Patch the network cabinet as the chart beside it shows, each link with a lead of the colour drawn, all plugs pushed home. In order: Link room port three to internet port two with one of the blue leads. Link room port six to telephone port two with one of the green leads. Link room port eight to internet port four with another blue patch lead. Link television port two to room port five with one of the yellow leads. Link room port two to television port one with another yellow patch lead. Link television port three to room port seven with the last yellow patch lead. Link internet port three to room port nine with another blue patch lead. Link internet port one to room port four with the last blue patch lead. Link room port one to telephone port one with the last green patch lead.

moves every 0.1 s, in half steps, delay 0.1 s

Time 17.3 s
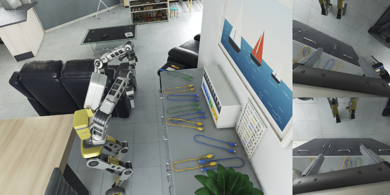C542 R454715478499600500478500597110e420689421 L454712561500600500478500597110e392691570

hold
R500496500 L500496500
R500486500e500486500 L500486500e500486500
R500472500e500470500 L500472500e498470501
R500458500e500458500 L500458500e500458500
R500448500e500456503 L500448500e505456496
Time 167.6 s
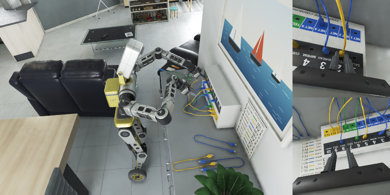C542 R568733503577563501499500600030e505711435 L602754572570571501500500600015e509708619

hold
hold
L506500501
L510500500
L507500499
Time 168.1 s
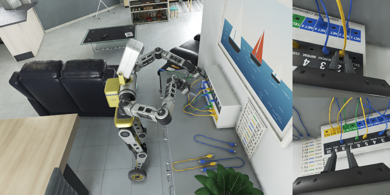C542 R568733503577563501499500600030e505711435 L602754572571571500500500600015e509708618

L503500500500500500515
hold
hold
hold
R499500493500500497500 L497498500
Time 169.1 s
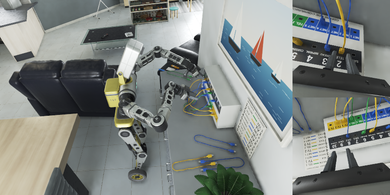C542 R568732492586550501499500600030e497715424 L597747572571571500500500600030e505703622

L442450502
L433450498
L428452497501500494500e464472532
R500500500 L425462500499500483500e458478540
L425476500500500472500
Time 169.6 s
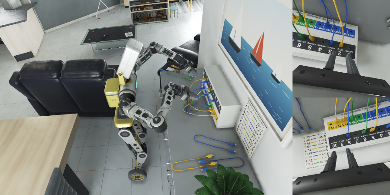C542 R568732492586550501499500600030e498715424 L580734572573568500500500600030e496697632

L436488501500498469500
L452496498500498472500
L473500499500500482500
hold
hold
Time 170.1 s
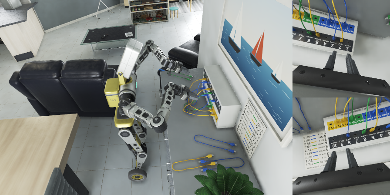C542 R568732492586550501499500600030e498715424 L567732572587550501499500600030e491699638

L502500499
hold
hold
B500500496
B500500483
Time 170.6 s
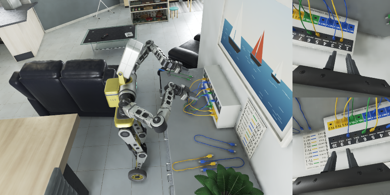C542 R568732492586550501499500600030e497715424 L568732572587550500500500600030e491699638

B500500466
R499500496 L500500497 B500500451
L502500496 B500500440
L500500497 B500500433
R499500498 B500500432
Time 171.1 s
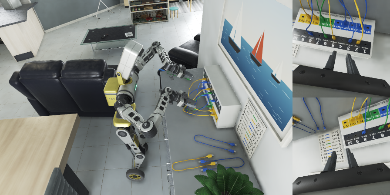C542 R558732467585550485518500598030e476715414 L573732546585550485518500598030e510698624

B500500438
B500500449
R501500502 B500500463
R503500503 B500500480
L500500503
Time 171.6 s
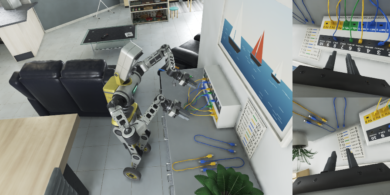C542 R546732447581550471534500594030e456715408 L573732522581550471534500594030e525698610

R503500503 L501500504
hold
R500500500
hold
hold
R503502497
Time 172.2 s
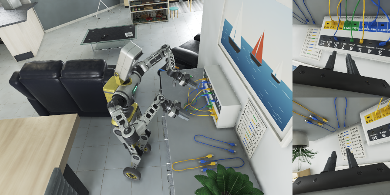C542 R546732447581551471534500594030e456715408 L573732522582550471534500594030e524699610

R514512483500494503500
R530526465501486507500
R546540446502478512500
R556548436501474514500
R559552433501472514500
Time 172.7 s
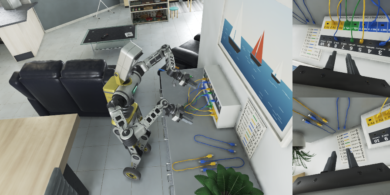C542 R554738439581556481523501597030e452719406 L573732522581550471534500594030e524699610

R559552433501472514500
R556554436501472514500
R552558441500474513500
R543564449500478510500
R535568458499484508500e530518514
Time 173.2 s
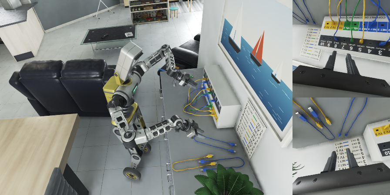C542 R568753422575566501498501600030e457724408 L573732522582550471534500594030e524699610

R529572469501488507500
R522572477499490506500
R516576482500492503500
R511574485500494503500
R508564488500496503500
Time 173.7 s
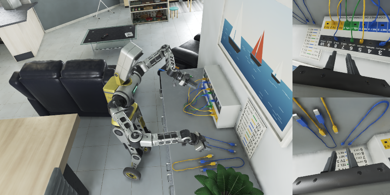C542 R575773414571570509488500599030e464732412 L573732522581550471534500594030e524699610

R508548491500496503500
R505528496
R502510499
hold
hold
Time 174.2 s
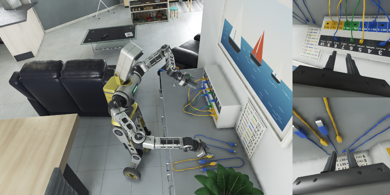C542 R576782413570571510486500599030e466736414 L573732522582550471534500594030e524699610

hold
hold
R505524503
R509548505500502500500
R508552506
R505538503
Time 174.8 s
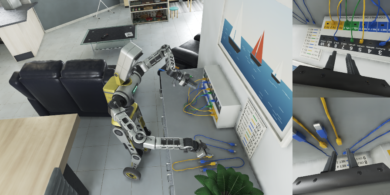C542 R577788414570571510486500599030e468739416 L573732522581550471534500594030e524699610

R501530502
R500524500e504504505
R500514500500502500500
R500504500
hold
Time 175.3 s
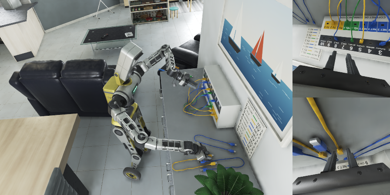C542 R577794414570571509487500599030e468741417 L573732522582550471534500594030e524699610

hold
R500500500500500500470
hold
hold
hold
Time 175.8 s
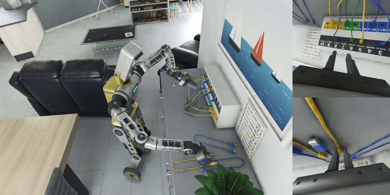C542 R577794414570571509488500599015e468741417 L573732522581550471534500594030e524699610

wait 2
R496478498498498501500 L500500500500500500525
R493452498497498500500
R487426497494498499500
R484414500493498501500
R486402501488496502500
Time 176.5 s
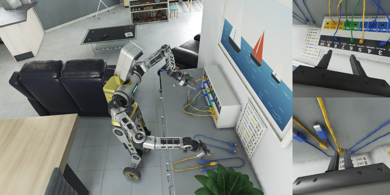C542 R575780414570571507486504599015e465734413 L573732522582550471534500594055e524699610

R487398506484494503500 L499502498498498501500
R488390510477494503500 L494508487495492512500
R489386512470494504500e500430500 L488516473489486525500
R490384513467494504500e501428504 L481524461482480535500
R490384516467494504500e506436511 L476530452479474543500
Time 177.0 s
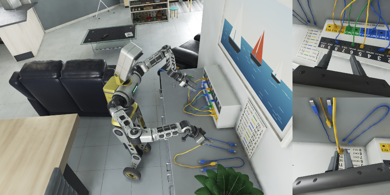C542 R572751416568573495480525595015e463718411 L571735517575560474524512596055e527698604

R490384516467496504500e511436517 L475532448479472546500
R490386513466498502500 L474534446479472546500
R491382515464500501500 L474528446477472548500
R490382516464502501500 L471528446477472548500
R489382515464506501500 L471530446477472548500
